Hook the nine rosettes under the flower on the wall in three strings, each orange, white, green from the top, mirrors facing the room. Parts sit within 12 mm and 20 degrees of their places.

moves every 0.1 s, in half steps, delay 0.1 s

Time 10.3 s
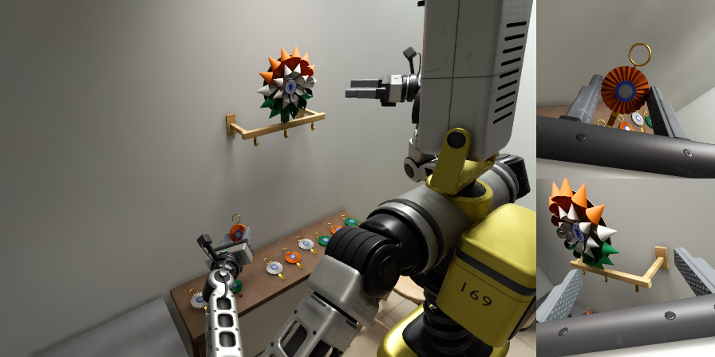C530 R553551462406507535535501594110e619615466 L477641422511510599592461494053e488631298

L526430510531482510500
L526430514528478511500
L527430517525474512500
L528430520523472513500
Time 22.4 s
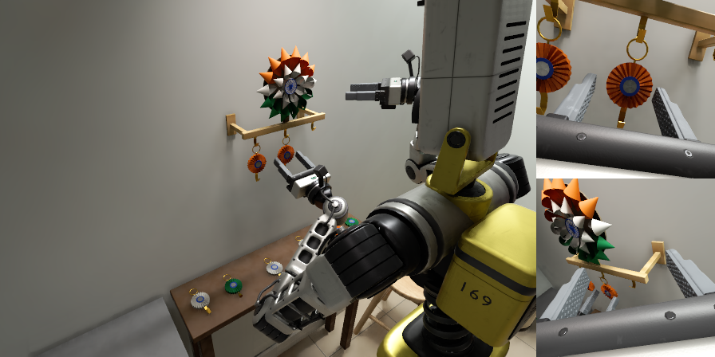C530 R554556464407510536537503593078e621617465 L511598452447469579583500556068e500650359

R510604524484512480500 L463576439478492481500
R512610525482514479500e539554467 L456580439479492479500
R512612525483514477500e538552464 L452582442479492479500
R513612523483512477500e539546462 L449582444477492480500
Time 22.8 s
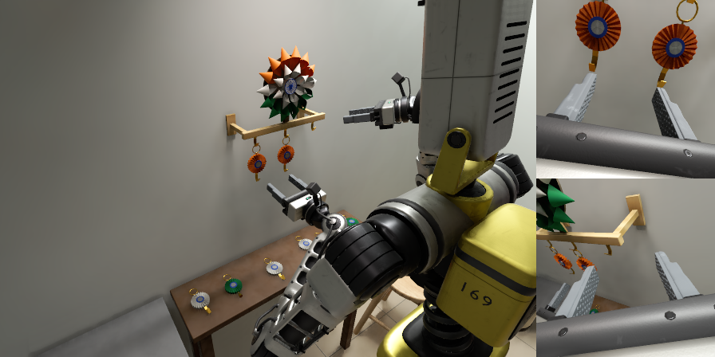C530 R556577469413528542545507589069e630627460 L504613439441488580580498560068e499652343

R513612523483512477500 L446582445477492480500
R512612525483514477500 L446582445477492480500
R510612524485514478500 L445582447478492479500
R511612522485512478500 L442582448478490479500
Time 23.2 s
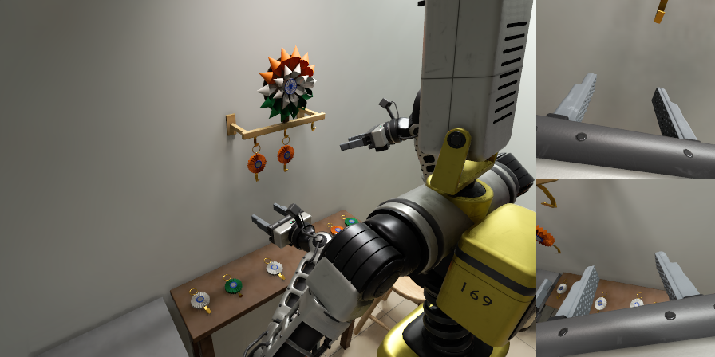C530 R559601474424547545555510583069e638636451 L493631427436510577577497564068e494649326

R512610520483512477500 L440580447477490480500
R512610520482514479500e517522466 L440580447477492480500
R510610519482514479500e511522467 L439578448477492480500
R510610519485512478500e510518474 L438576447477492480500
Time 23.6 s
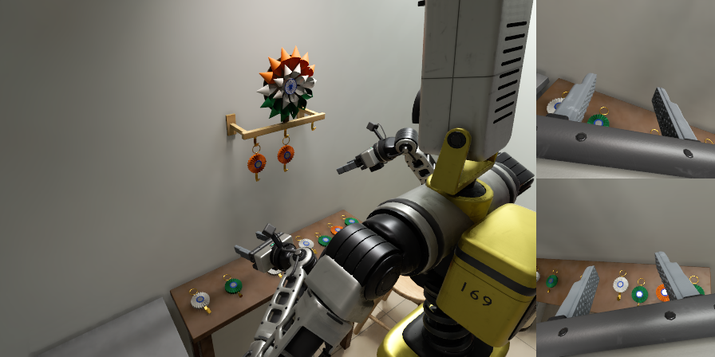C530 R561624479437563544564510576069e644642444 L480648416435532569572497569068e487640312

R511610522485512478500 L438570447478492481500
R510610519484512480500 L440558451480492482500
R510610519484514480500 L449540460483494486500
R508610518485514478500 L461524472488496489500
